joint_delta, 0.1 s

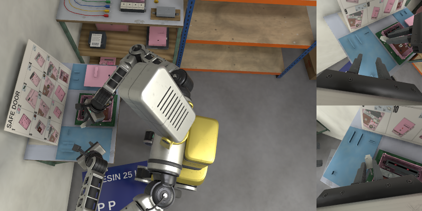R joints 60 37 -70 118 -129 70 32, 453 -35 65, 43 40 -81, 69 -73 0, 19. L joints 109 49 -120 136 -133 49 70, 406 90 101, 52 -38 -77, -59 -81 0, 40. Torso joints 353. Base. Camera 79 231 1204, 4 -35 -94, -98 -20 3

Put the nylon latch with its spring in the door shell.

R489493503523439551605481 B500500500
